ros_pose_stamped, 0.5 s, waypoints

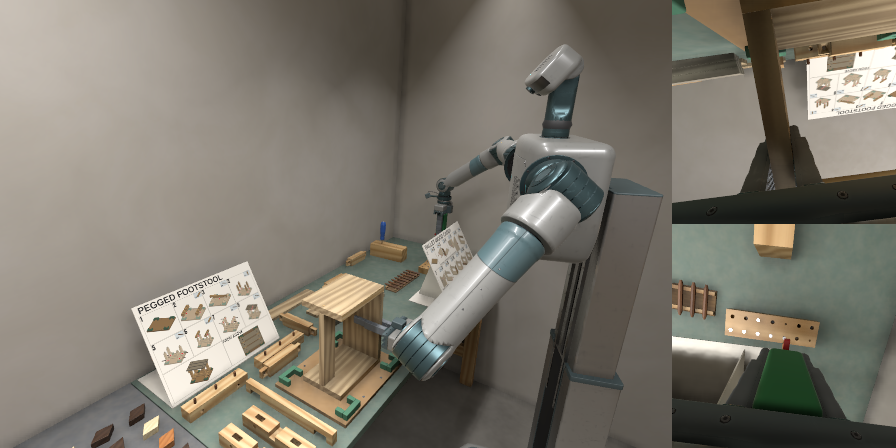R 310 -831 176, 1 0 -100, -35 -94 0, 42. L 534 26 150, 94 -35 1, 35 94 0, 18. Base. Camera 305 1106 823, 27 -91 -31, -96 -28 1
right_pose: {position: {x: 0.3103, y: -0.8310, z: 0.1760}, orientation: {x: -0.984, y: 0.176, z: -0.004, w: 0.001}}
right_gripper: {position: 0.0418}
left_pose: {position: {x: 0.5340, y: 0.0264, z: 0.1497}, orientation: {x: 0.126, y: 0.693, z: -0.127, w: 0.698}}
left_gripper: {position: 0.0178}
base: {forward: 0.0000, left: 0.0000, turn_left: 0.000}

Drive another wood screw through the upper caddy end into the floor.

right_pose: {position: {x: 0.3103, y: -0.8304, z: 0.1468}, orientation: {x: -0.984, y: 0.176, z: -0.004, w: 0.000}}
right_gripper: {position: 0.0315}
left_pose: {position: {x: 0.5342, y: 0.0261, z: 0.1496}, orientation: {x: 0.127, y: 0.696, z: -0.128, w: 0.695}}
left_gripper: {position: 0.0000}
base: {forward: 0.0001, left: -0.0001, turn_left: 0.000}
